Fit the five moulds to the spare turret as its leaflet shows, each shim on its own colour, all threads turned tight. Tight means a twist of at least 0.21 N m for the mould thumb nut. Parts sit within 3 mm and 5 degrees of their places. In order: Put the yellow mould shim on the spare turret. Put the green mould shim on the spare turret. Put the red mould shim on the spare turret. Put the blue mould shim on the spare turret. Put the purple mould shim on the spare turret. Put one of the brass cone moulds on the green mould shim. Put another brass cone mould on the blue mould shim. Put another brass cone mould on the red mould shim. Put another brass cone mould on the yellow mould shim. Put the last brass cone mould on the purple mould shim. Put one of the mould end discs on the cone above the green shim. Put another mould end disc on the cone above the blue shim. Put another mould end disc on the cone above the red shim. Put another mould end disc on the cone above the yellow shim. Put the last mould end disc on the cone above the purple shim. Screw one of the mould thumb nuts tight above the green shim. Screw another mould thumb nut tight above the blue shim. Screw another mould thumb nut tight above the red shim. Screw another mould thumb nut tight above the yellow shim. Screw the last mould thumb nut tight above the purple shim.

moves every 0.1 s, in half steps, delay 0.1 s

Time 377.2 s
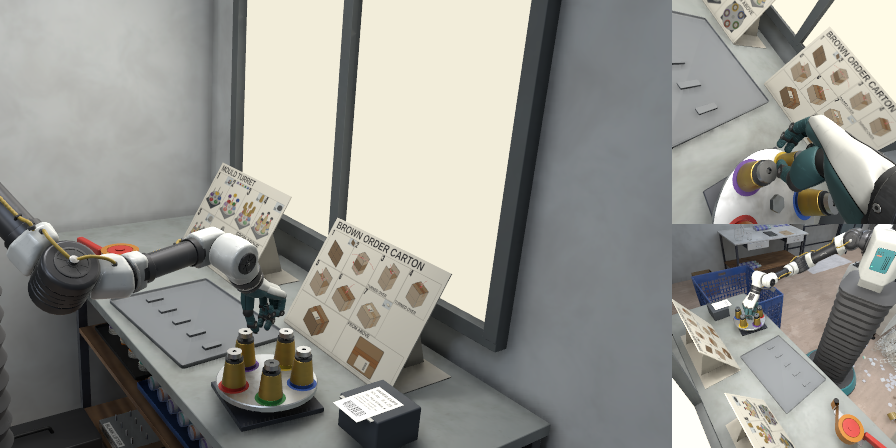C518 R469670593500600500548500587019t507537620i524571625m506571626r490540566l479539559e395616520

R464500519t505478504
R476502530t512485504
R493498534t513496502
R511498529t512503501
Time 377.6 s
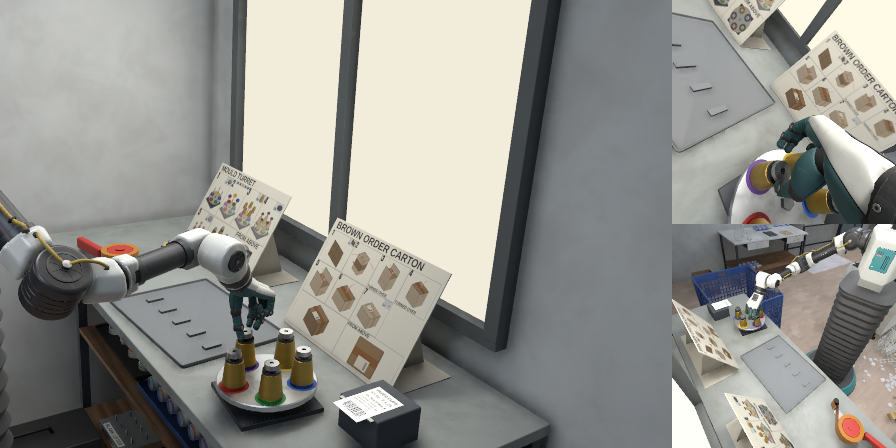C518 R464670596500600499548500588048t507508624i524571625m506571626r490540566l479539559e393619523

R525498520t510509500
R533498505t506513500
R533498490t500516500
R527498476t494516499
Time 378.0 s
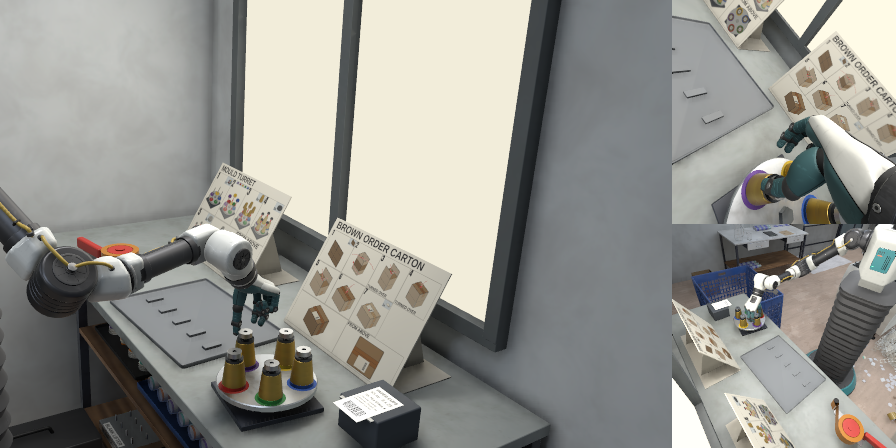C518 R467670600499600500549501587048t525508625i524571625m506571626r490540566l479539559e394621528

R519498466t488514499
R508498464t485509499
R495498463t480501501
R477500471t482491502
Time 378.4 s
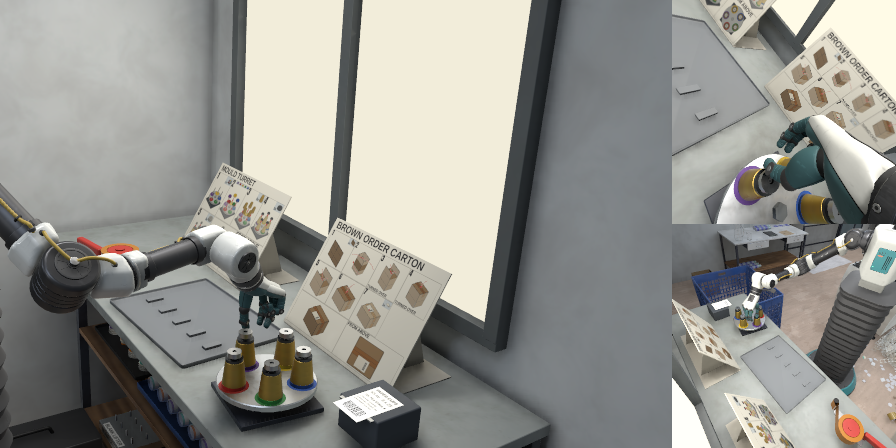C518 R470670596500600501549500587019t526537621i524571625m506571626r490540566l479539559e396617524

R468502482t483483504
R474500487t484474505
Rt487467506
R491500484t490462506
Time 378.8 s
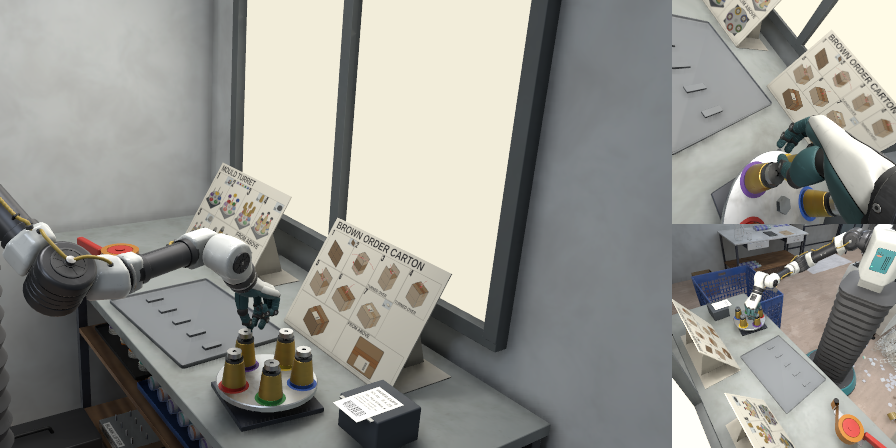C518 R467670595500600501549499587010t515546618i524571625m506571626r490540566l479539559e395616520

Rt490457505
Rt491453505
Rt492450504
R495492485t493448503
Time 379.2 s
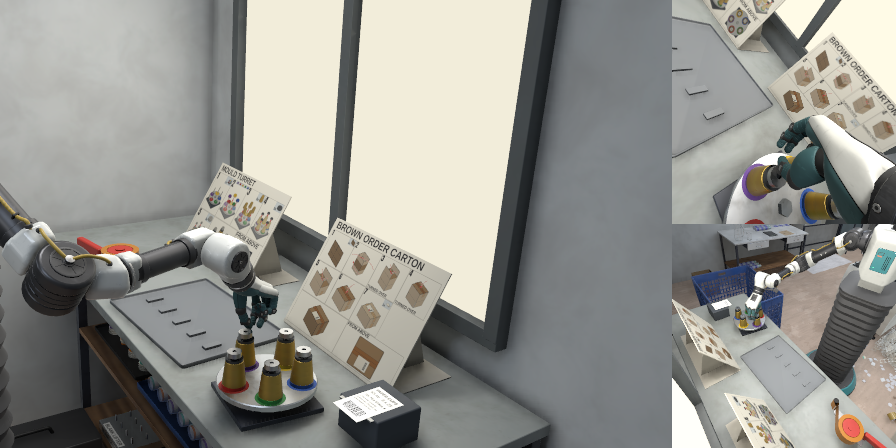C518 R466670596500600502548499588013t514543619i524571625m506571626r490540566l479539559e395616520

R494480495t494450502
R496480499
R497478506t502493500
R495480490t505521502
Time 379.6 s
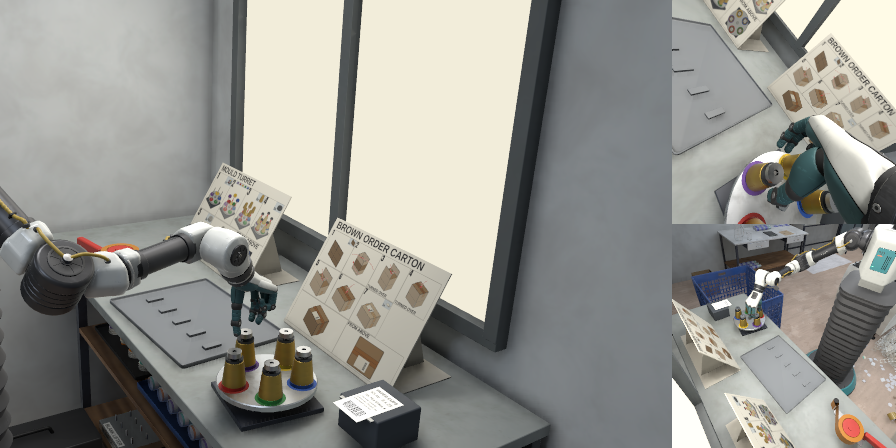C518 R466667595500600500549500587061t509495623i524571625m506571626r490540566l479539559e395615520

R490486469t506526501
R488500465t504520500
R492514479
R494522495
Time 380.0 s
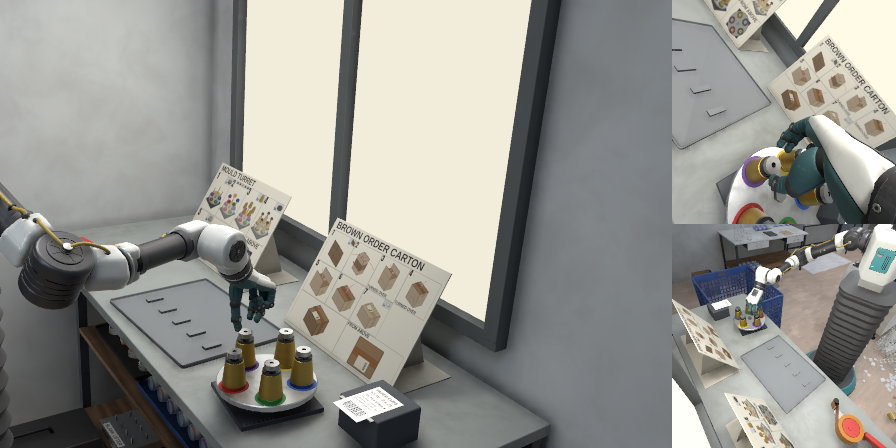C518 R465665591500600500548500588038t514518625i524571625m506571626r490540566l479539559e397609513

R497520503
R500512503
R499504501
hold
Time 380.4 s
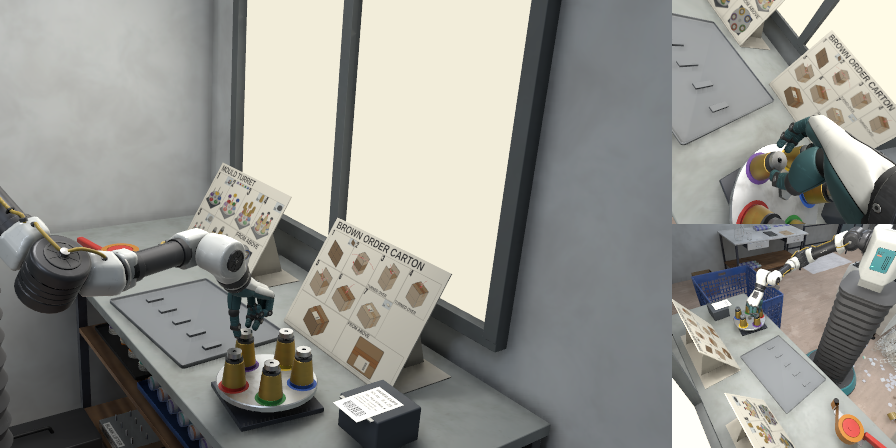C518 R464669590500600500548500588034t515522625i524571625m506571626r490540566l479539559e395612514

hold
hold
R505502510
R507506519
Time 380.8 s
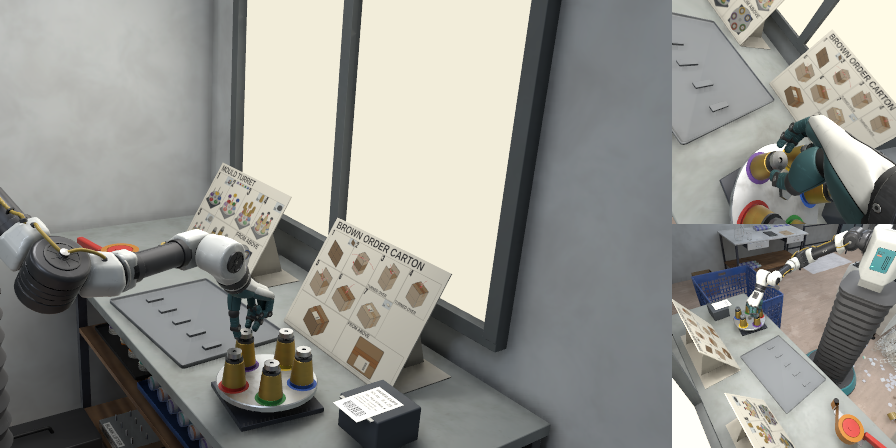C518 R464669590500600500548500588034t515522625i524571625m506571626r490540566l479539559e395612514

R494506527
R482500529
R485498535t501505499
R499496540t501507499
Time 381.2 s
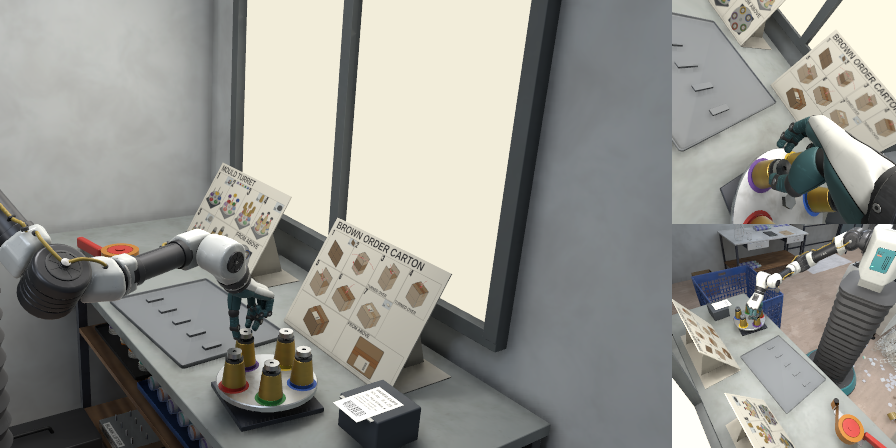C518 R463671596500600500548501588039t514517625i524571625m506571626r490540566l479539559e393618520

R517496534t501508499
R530496524t500508499
R539496505t498507499
R539496487t496505499
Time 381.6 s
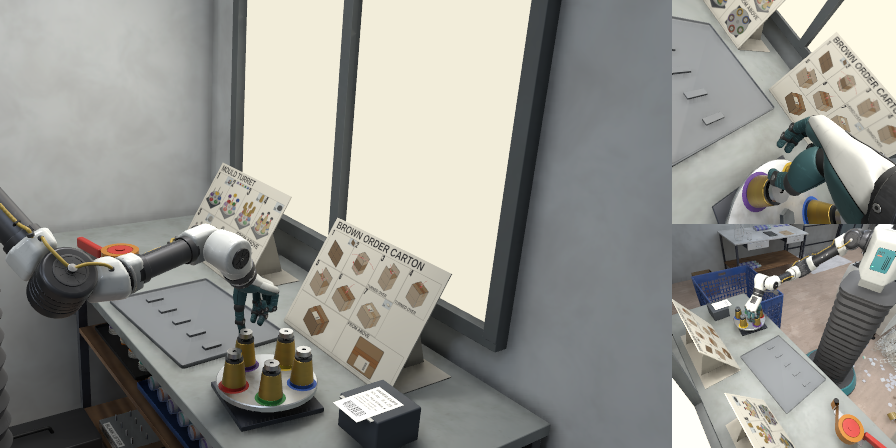C518 R468670601499600500548500588031t519525624i524571625m506571626r490540566l479539559e394621530

R527498470t495501499
R512496463t497498500
R492496461t498496501
R477496469t499494501
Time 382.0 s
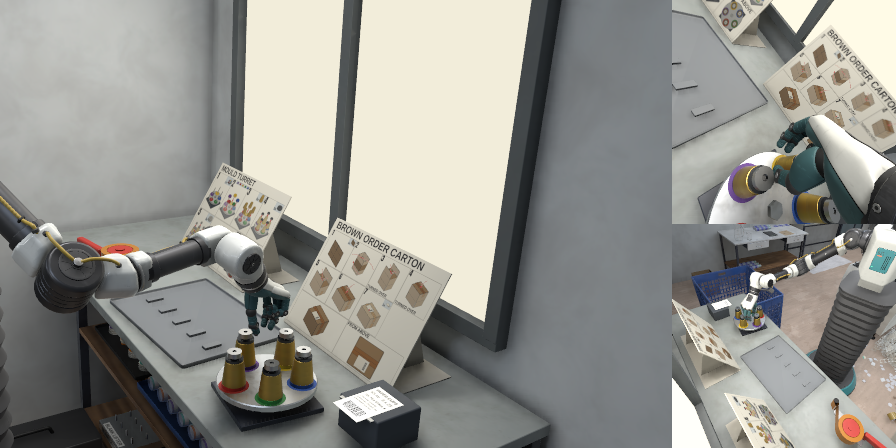C518 R472670594500600500548500588027t513530623i524571625m506571626r490540566l479539559e396617526

R462498482t500492502
R457498497t502491502
R457498515t505492501
R465496530t508497501
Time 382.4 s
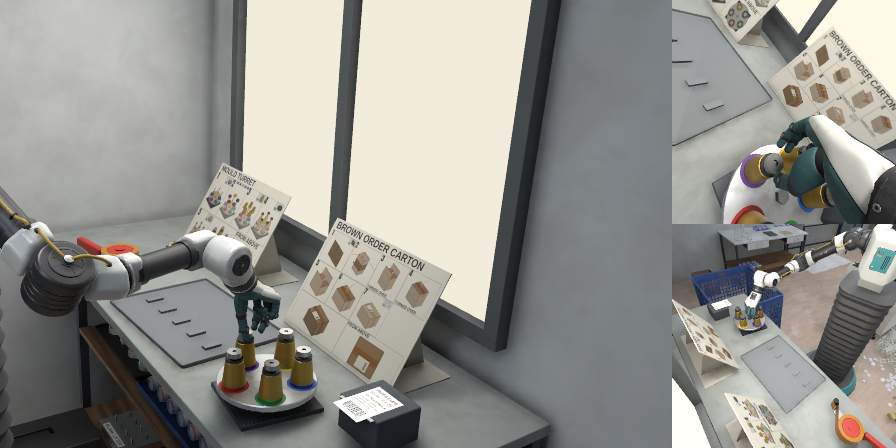C518 R466671592500600499548501588036t509520624i524571625m506571626r490540566l479539559e395615519

R481496539t508500500
R498496541t505504500
R517498532t502504500
R529498521t499504500
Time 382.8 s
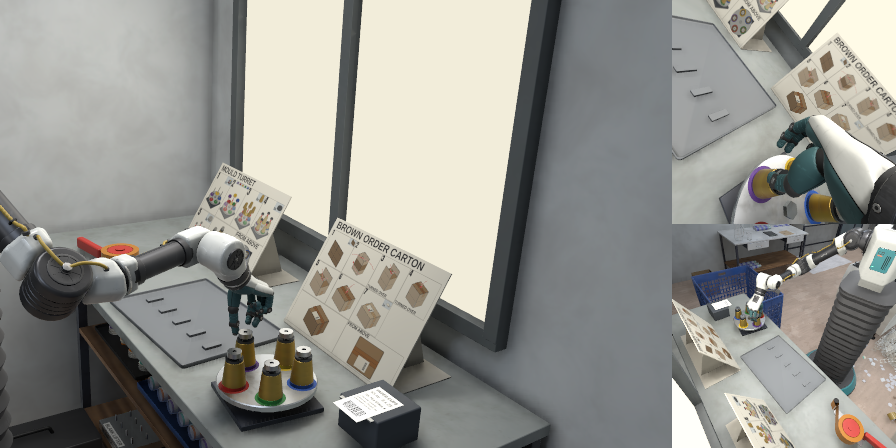C518 R464671599500600500548500588037t518519625i524571625m506571626r490540566l479539559e393621525

R537496504t497503500
R536496487t494503499
R527498470t493501499
R515498460t492497500
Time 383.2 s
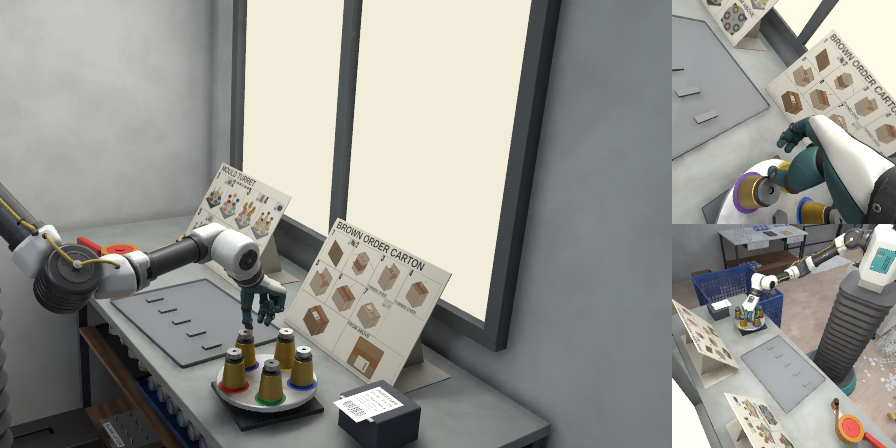C518 R471670599500600500548500587030t519527624i524571625m506571626r490540566l479539559e395621531

R495498458t493494501
R477498463t495491501
R462496479t498493501
R457496494t501494501
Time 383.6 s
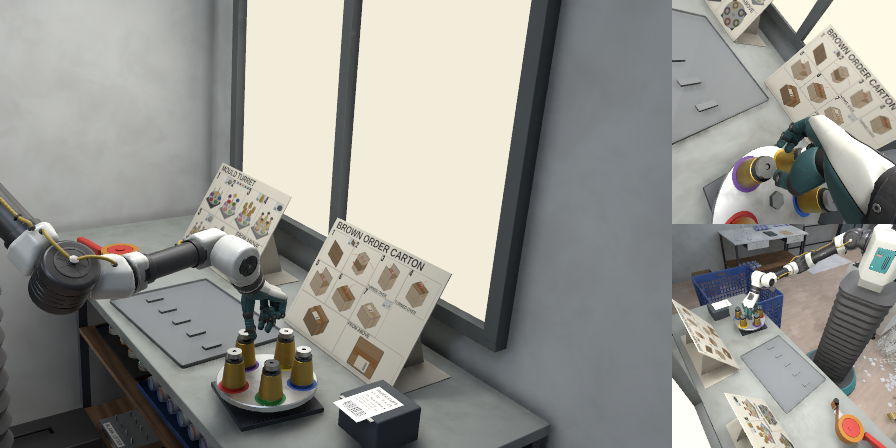C518 R469671592500600500548500588035t510522624i524571625m506571626r490540566l479539559e396616521

R467496495t503498500
R480496490t504501500
Rt503503500
hold
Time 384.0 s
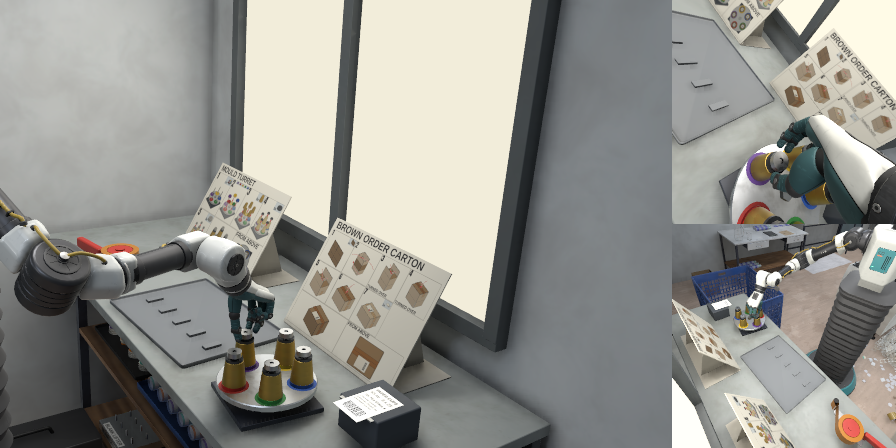C518 R464670590500600500548500588037t513520624i524571625m506571626r490540566l479539559e395613516

Rt501502500
R497496500t501501500
hold
hold
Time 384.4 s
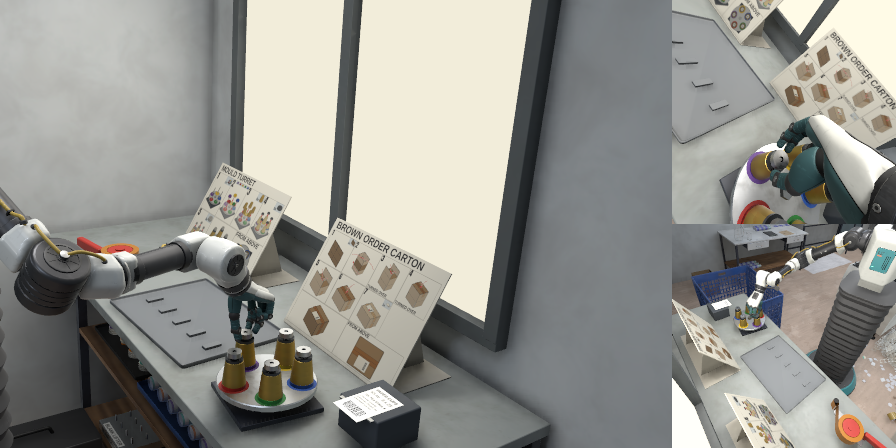C518 R464670590500600500548500588034t515522625i524571625m506571626r490540566l479539559e395613515

hold
Rt500511500i499489500m500489500
R499498501t501509498i499496499m500495498r500500499
Rt500504500i500496500m500496500r499500500
R499498501t501509498i500495499m500495499
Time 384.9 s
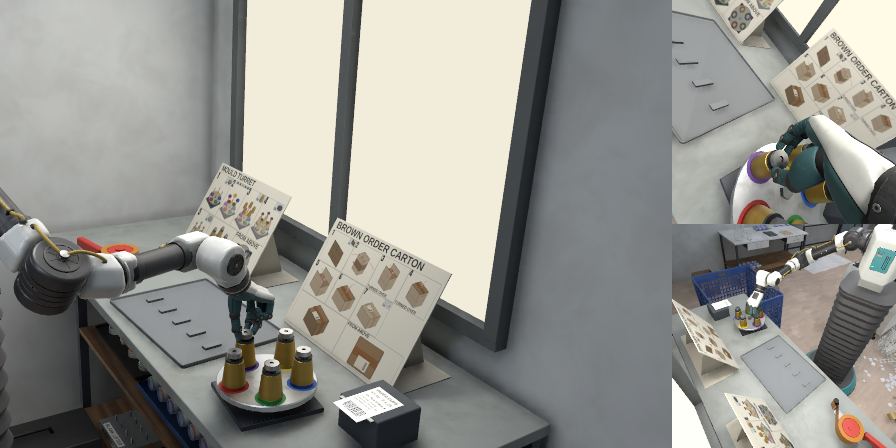C518 R464670590500600500548500588024t515527625i524566626m506566626r490540566l479539559e395612515

Rt502522493i499488497m499488496r500501498l500500498
Rt504535485i497483494m499483492r500500497l501500497
Rt504537484i497482494m499483492
Rr500500497l501501497
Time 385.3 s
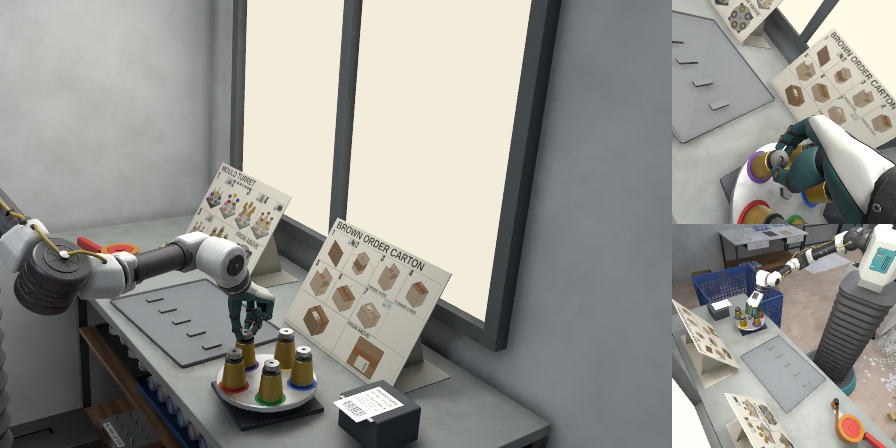C518 R464670590500600500548500588021t515528624i524564625m506564625r490540564l479539557e395613515

R499496501500516500500r500500497
R499498501500544500500i497482493l500500498
R499498501500568500500r500500497l500500498
R499498501500584500500
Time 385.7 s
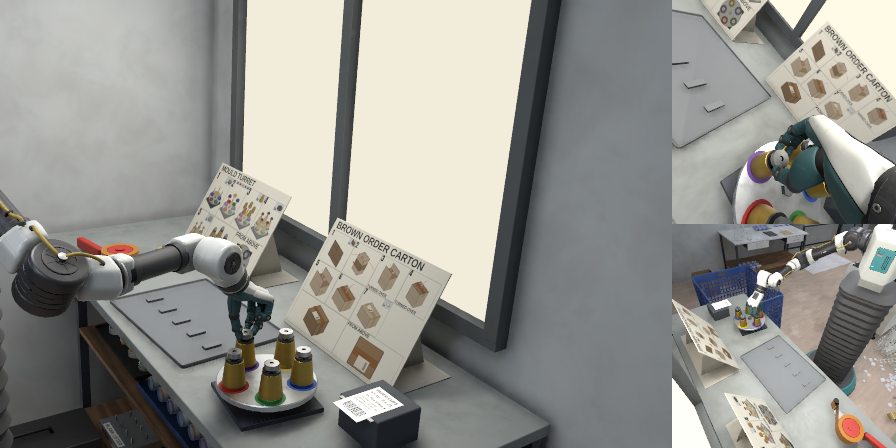C518 R464670590499600500559500581020t514529624i524564625m506564625r490540561l479540554e394614515

R499498501499598499500t506534485i497483494r500501497l500501498
R500498500499606499500t506531487i497485494m500485493l500501498
R500498500499610499500t506534485i497483494m500483492r500501498
R501496499497610500500t506534485m499481492r500501499l500501499
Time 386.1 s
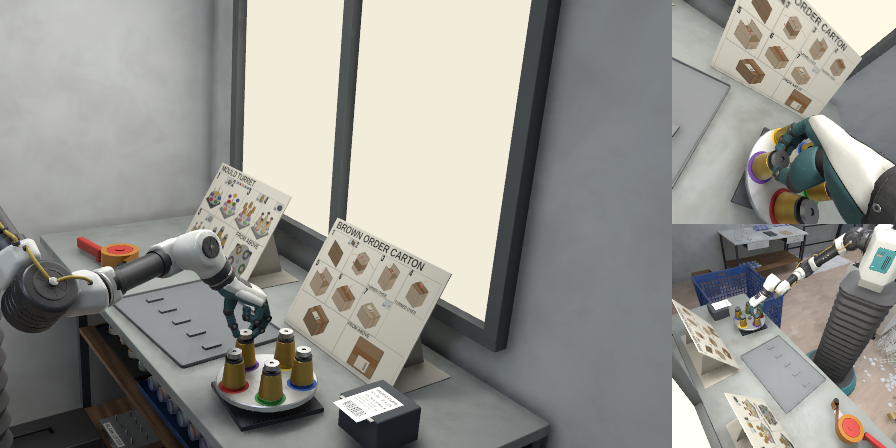C518 R464670591499600501595500532020t514529624i524563625m506565625r490541558l478541552e386627523

R500496497497610500500
R498496496497610500500t508534485i497485494r500501499
R497496495497610500500
R497496495497582500500t510533486i497487495r499502499
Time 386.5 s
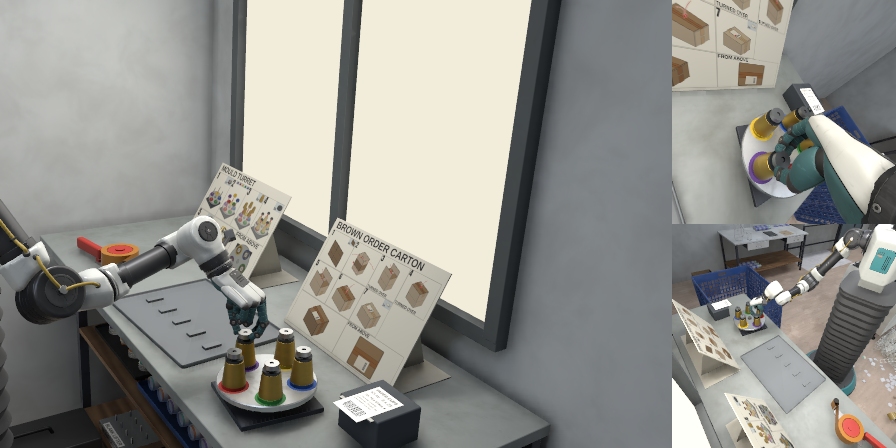C518 R465671591499600501592501460019t511530624i524561625m506566626r490542556l478542551e381635547

R495496493497542500500
Rt513532487i498489496
hold
Rt514531487
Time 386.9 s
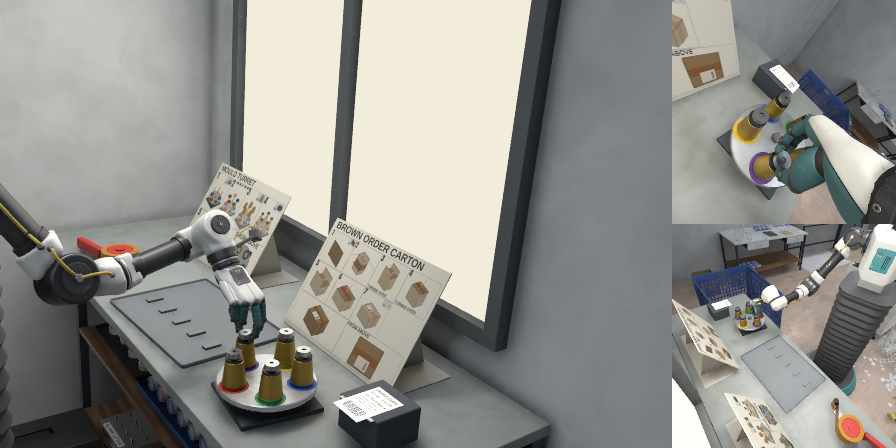C518 R465670591500600500572500430019t509530623i524560624m506567626r489543556l478542551e383634559

R493496493500514500500t514530488i497490496m500480491
R495498493500556500500t513529488m500481491
R497498495500594500500t513528489i496488496
R497496497499608501500i496487495
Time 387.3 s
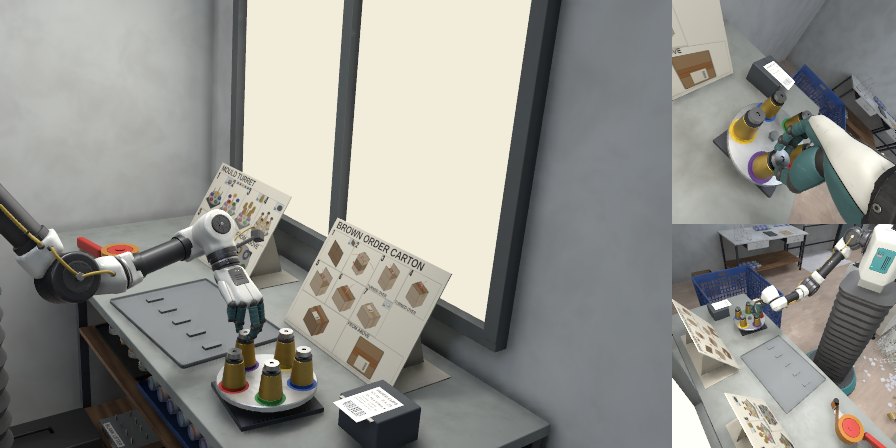C518 R465670591500600501562500421019t511530624i525562625m507566626r489543556l478542551e384633563

R494496495500604503500t514529488
R491496495500574503500
R490496493499538501500t519529488m499479491
Rt504530488i496488496
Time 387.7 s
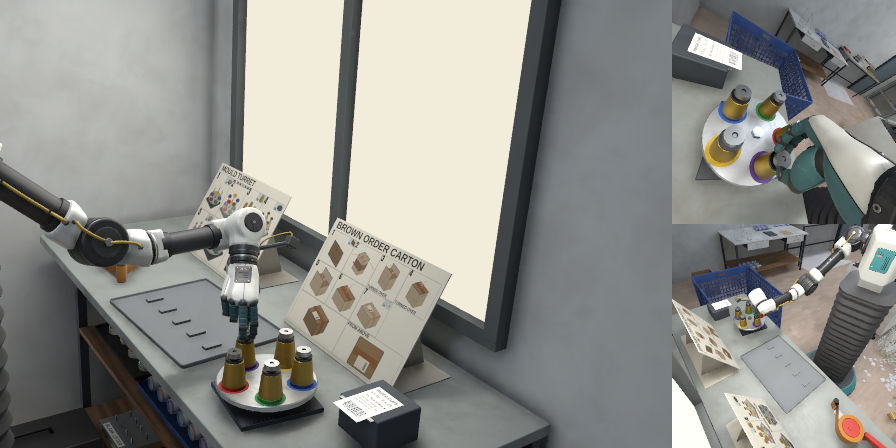C518 R466670591501600500503500400017t514532623i525559624m506568626r489543556l478542551e392620579

R483496495501504501500t500531486i497488495m499478491
Rt494521490i498491496
Rt493514493i498490496m500482492
Rt492510496i498492497m500485494
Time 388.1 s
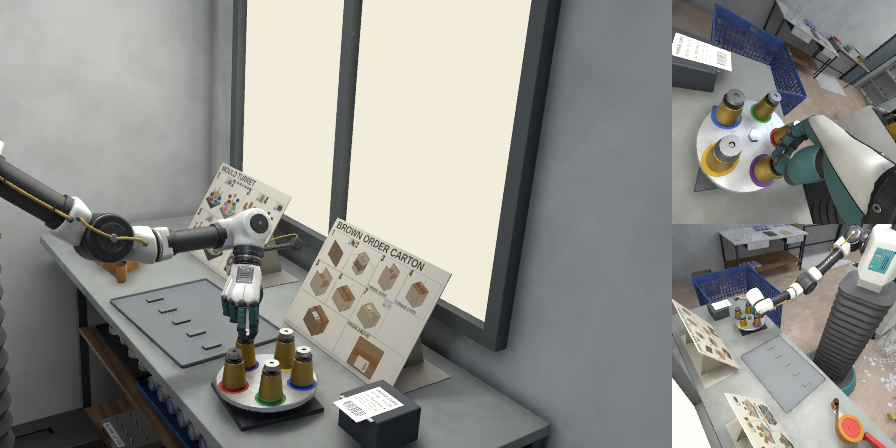C518 R467670590501600500497500400000t527547619i524556623m505563625r489543556l478542551e393619579

Rt494507497i498494498m500487494
Rt493494503i500504501m500498498r500499502l501499502
R485498505t490472506i501518502m501514500r500499504l501499503
Rt489463506i502527502m501522500r500498509l501498507
Rt488460504i500523500m500522500r500498507
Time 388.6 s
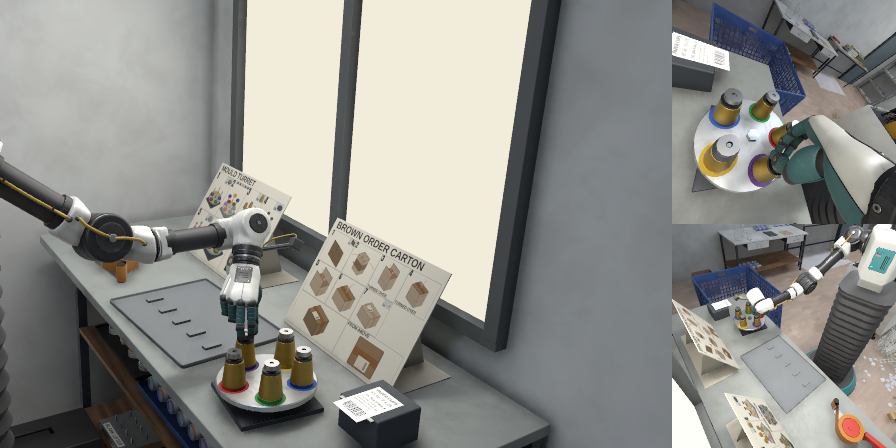C518 R466670590501600500496500400005t530545620i524563625m506566625r490542558l478541553e393618579

Rt487468499i499513499m500511499l500499504
Rt495490499r500500502l500500502
Rt498500500
Rr500500501
